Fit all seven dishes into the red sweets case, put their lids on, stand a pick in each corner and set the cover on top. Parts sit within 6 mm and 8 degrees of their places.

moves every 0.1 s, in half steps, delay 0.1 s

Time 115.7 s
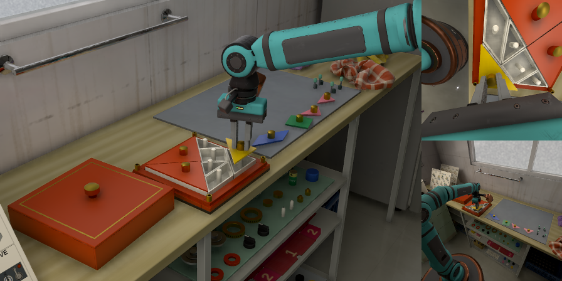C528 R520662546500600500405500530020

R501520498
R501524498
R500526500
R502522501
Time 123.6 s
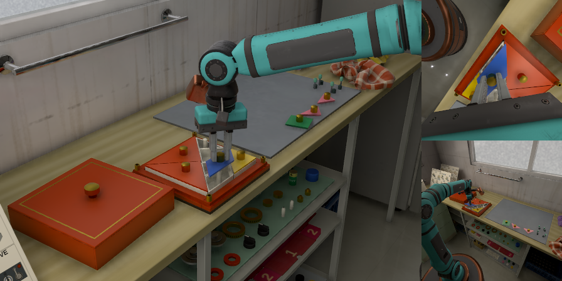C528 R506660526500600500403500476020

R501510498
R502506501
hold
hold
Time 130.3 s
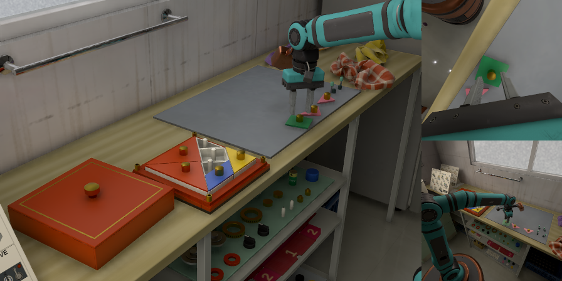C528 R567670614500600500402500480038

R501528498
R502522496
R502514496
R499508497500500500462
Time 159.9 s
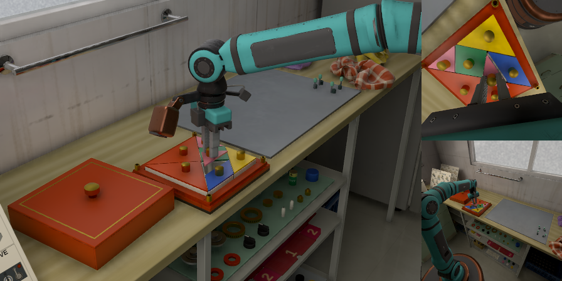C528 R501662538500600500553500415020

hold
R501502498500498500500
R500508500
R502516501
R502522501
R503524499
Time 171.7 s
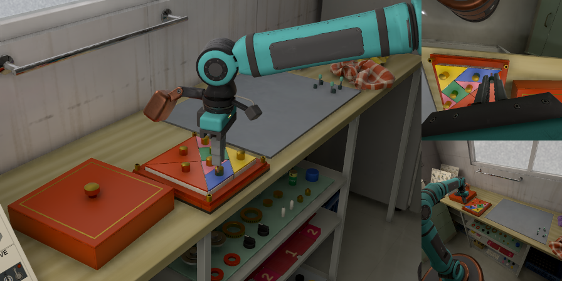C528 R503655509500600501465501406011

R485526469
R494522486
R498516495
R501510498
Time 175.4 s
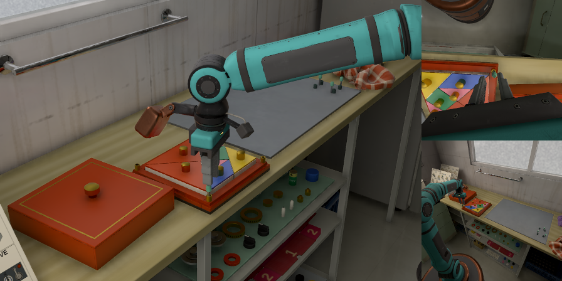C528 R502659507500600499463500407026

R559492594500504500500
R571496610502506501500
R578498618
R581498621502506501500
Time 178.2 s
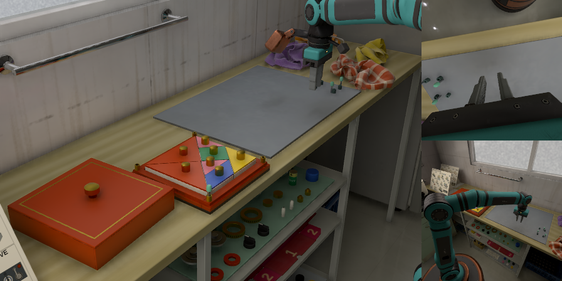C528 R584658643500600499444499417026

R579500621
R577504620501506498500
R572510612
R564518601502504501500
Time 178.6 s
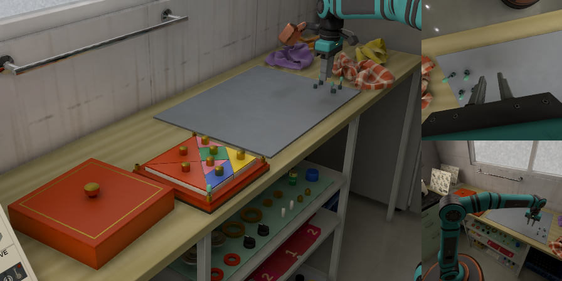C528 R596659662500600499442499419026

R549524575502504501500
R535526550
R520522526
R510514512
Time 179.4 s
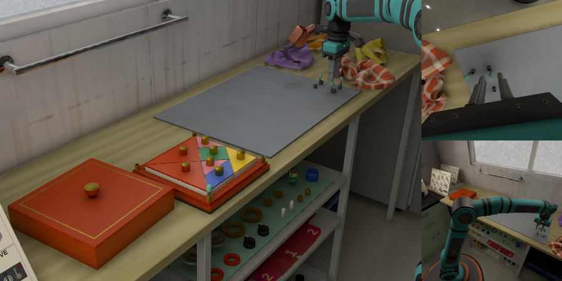C528 R603665674500600500440500420026

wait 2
R501500498
R501508498
R501516498
R501522498
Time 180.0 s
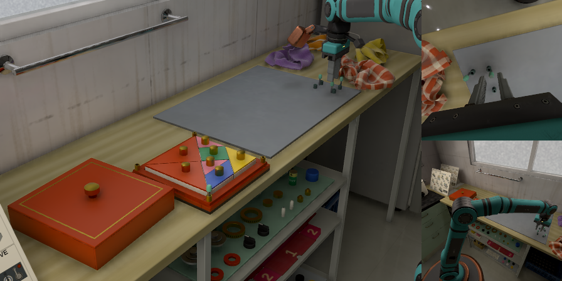C528 R603666674500600500440500420026

R501524498
R502520496
R500514496
hold
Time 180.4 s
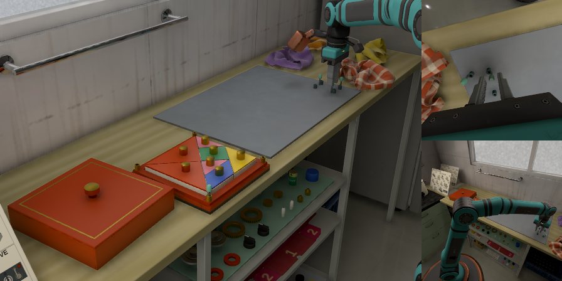C528 R603670674500600500440500420026

R499500497500500500474
R501498498
hold
hold
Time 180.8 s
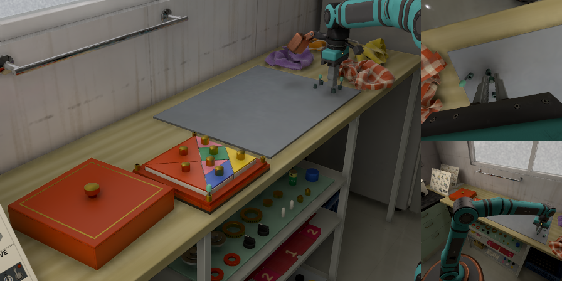C528 R603671673500600499440499420011

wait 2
R501494498
R501486498
R499472497
R499456497
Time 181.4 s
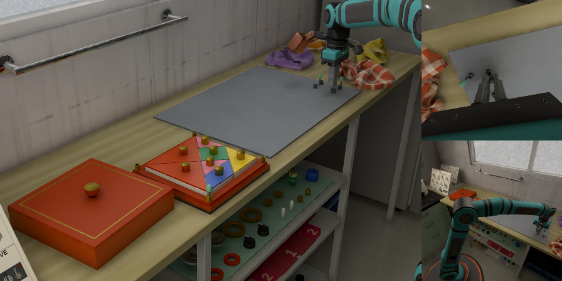C528 R603670674500600499440499420011

R497444492
R492436485
R482434466
R468438440
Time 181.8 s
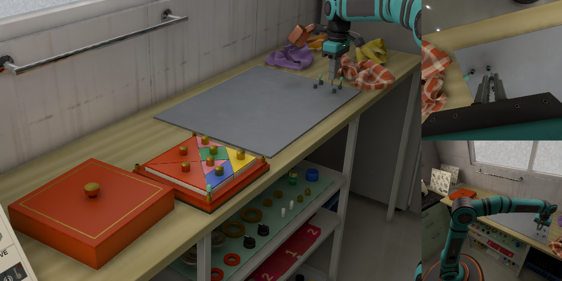C528 R602662672500600499440499420011

R453452414
R443468393
R435482382
R432490376
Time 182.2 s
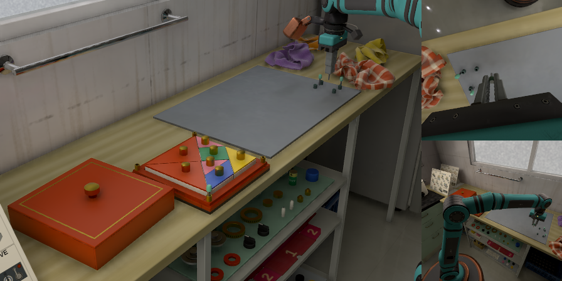C528 R595655659500600500440500420011

R431494373
R432496372
R431496373
R431498373
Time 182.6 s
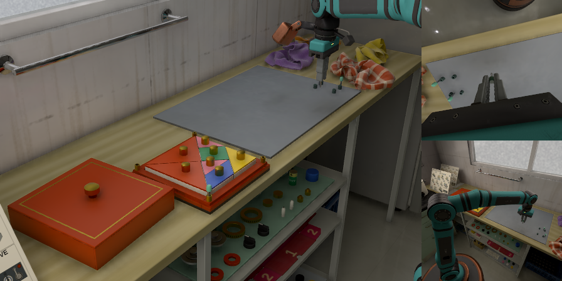C528 R584654639500600500440500420011

R431498373
R431498373
R431496373
R431496373
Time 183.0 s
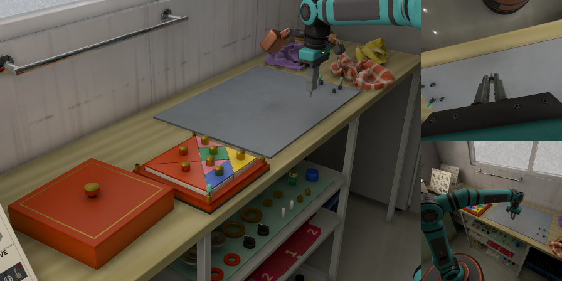C528 R573654619500600500440500420011

R431496373
R431498373
R430498371
R429498372
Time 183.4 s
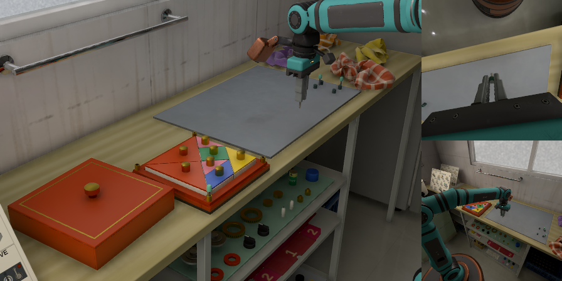C528 R562654599500600500440500420011

R431498373
R431498373
R431496373
R431496373
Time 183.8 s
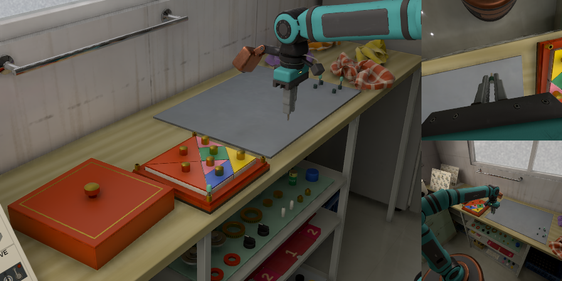C528 R551654579500600500440500420011

R433498374
R432500376
R439504389
R448510405
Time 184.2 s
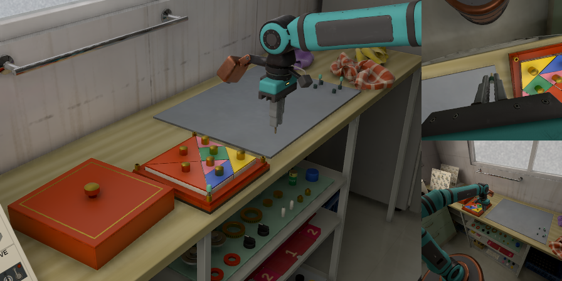C528 R540655559500600500440500420011

R464516431
R477522458
R489522478
R496518491
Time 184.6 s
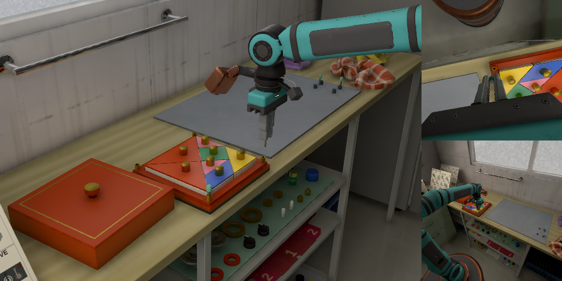C528 R535657548500600500440500420011

R500514496
R501510498
hold
R500504500
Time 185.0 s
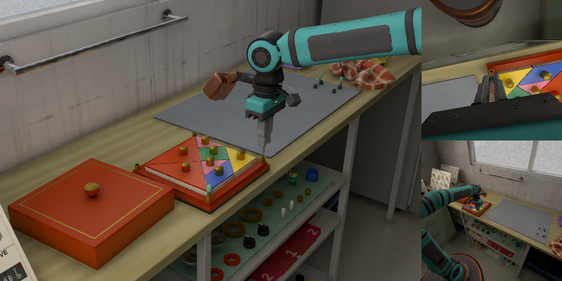C528 R534660548500600500440500420011

hold
hold
hold
R503498499
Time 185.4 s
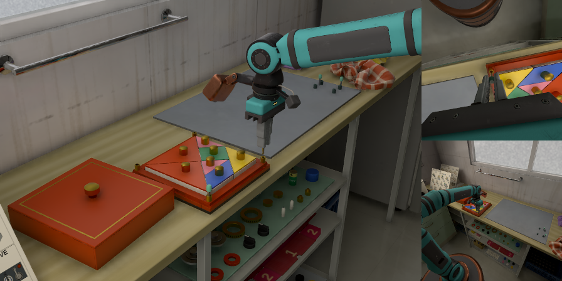C528 R534661548500600500440500420011

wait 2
R503500499
R503504499
R502508501
R502510501
R500510500
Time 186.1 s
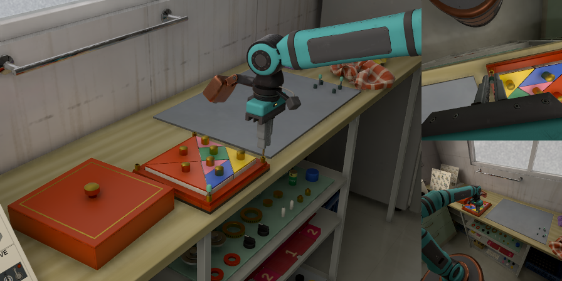C528 R534662548500600500440500420011

R501512498
R501512498
R503512499
R503512499
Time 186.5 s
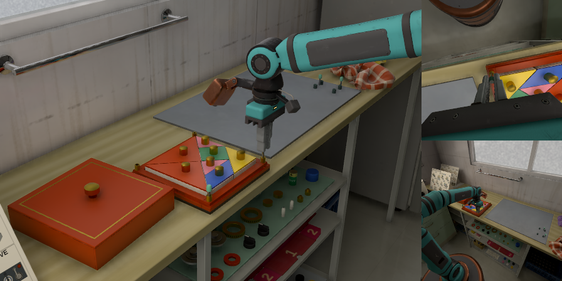C528 R534664548500600500440500420011

R503512499
R501510498
R501506498
R501502498500500500515
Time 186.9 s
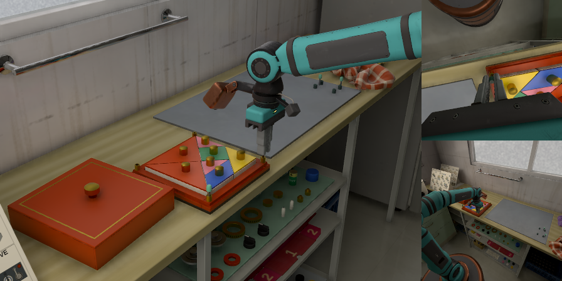C528 R534666548500600500440500420011

hold
hold
hold
hold
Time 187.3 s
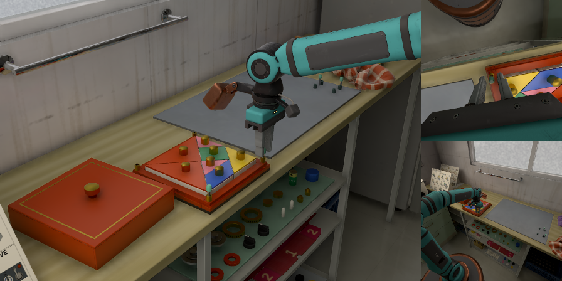C528 R534666548500600500440500420026

hold
R502496501
R502488501
R502478501
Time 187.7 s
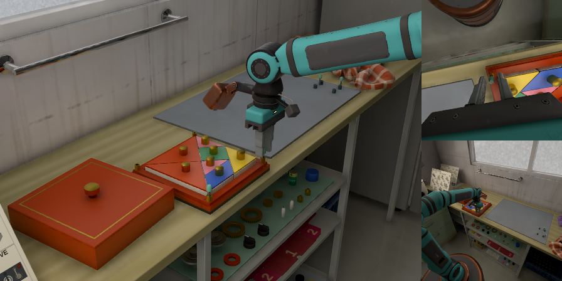C528 R534666548500600499440500420026

R501466498
R504460502
R508460511
R517468532
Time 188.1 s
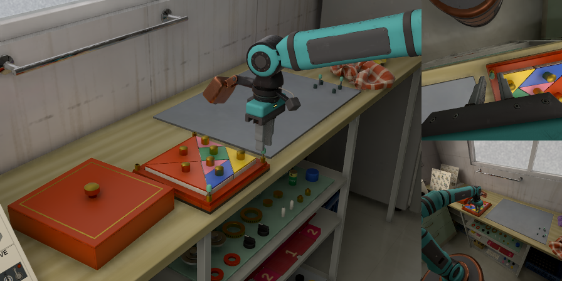C528 R535661548500600499440500420026

R527478560
R541490589
R552496611
R558498626
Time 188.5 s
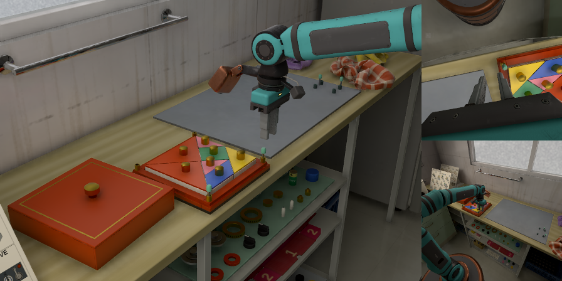C528 R539658558500600499440499420026

R562498632
R563498635
R564498635
R564498635503498499500
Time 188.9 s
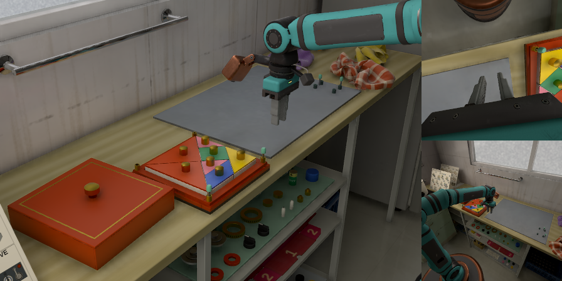C528 R549658582499600499440499420026

R564498635
R564498635
R563498637
R563498637
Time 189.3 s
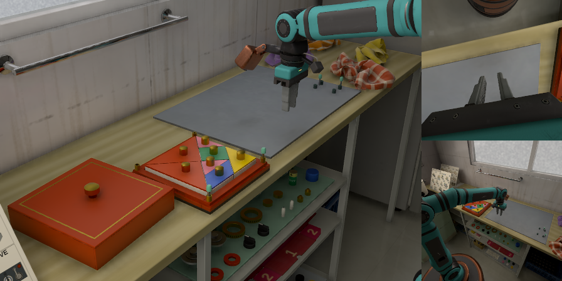C528 R558658604499600499441499419026

R563498637
R563498635
R563498635
R563498635
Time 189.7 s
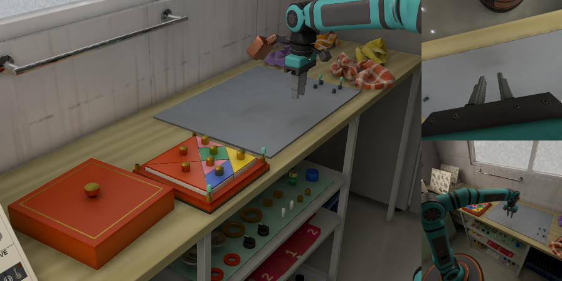C528 R568658626499600499441499419026

R562500636
R562500636
R563498635501498498500
R564498633
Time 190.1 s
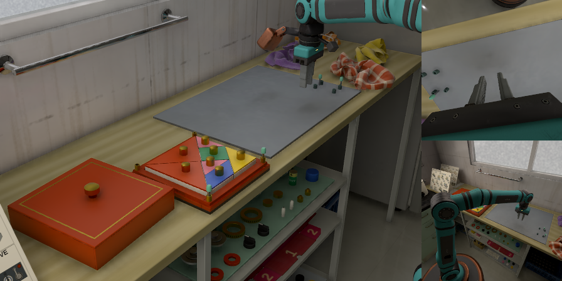C528 R577658648500600499441499419026

R564496633
R561498634
R561502634
R561508629
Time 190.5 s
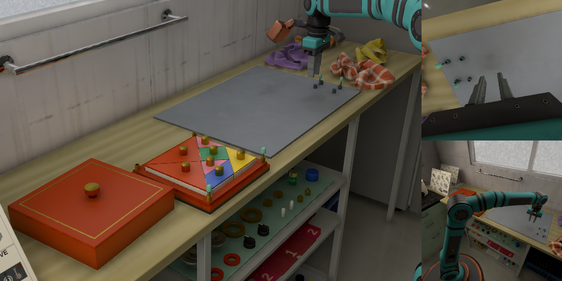C528 R587658670500600499442499419026

R557514620
R547520599
R534524572
R521524545
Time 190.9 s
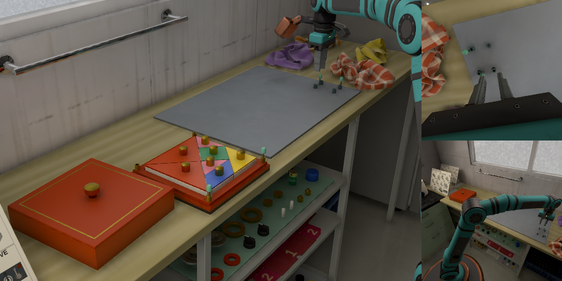C528 R595662687500600499442499419026

R511518522
R505512507
R502506501
R501504498
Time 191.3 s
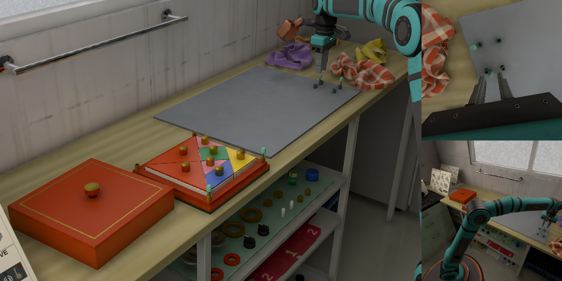C528 R596665690500600500442500419026

hold
hold
hold
R501498498
R501504498
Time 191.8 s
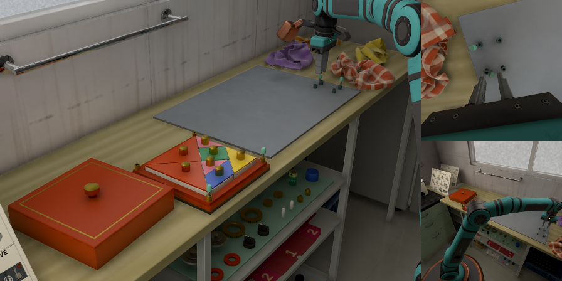C528 R596665691500600500442500419026

R503510499
R501518498
R501524498
R501522498
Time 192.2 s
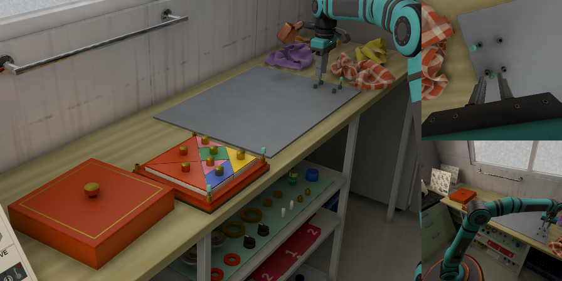C528 R596668691500600500442500419026

R501516498
R502508496
R500504496500500500474
hold
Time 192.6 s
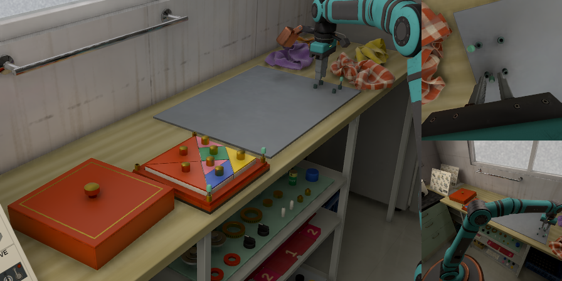C528 R596671691500600499442500419018

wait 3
R501498498
hold
hold
R501494498
R501488498
R501474498
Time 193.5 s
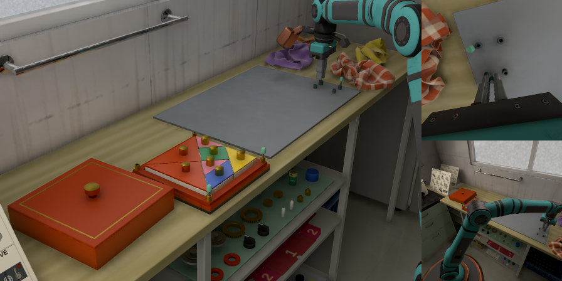C528 R596671691500600499442500419011

R499458497
R497444494
R489436487
R475434471
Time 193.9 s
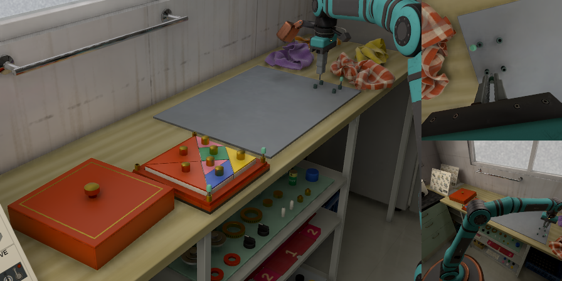C528 R596663690500600499442500419011

R454438451
R432450428
R412466409
R402480399
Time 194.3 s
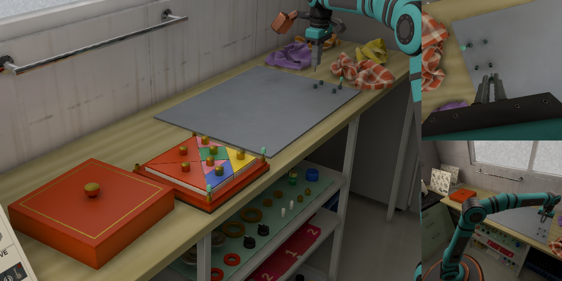C528 R587655681501600500442500419011

R396488393
R395494391
R395496391
R395496391
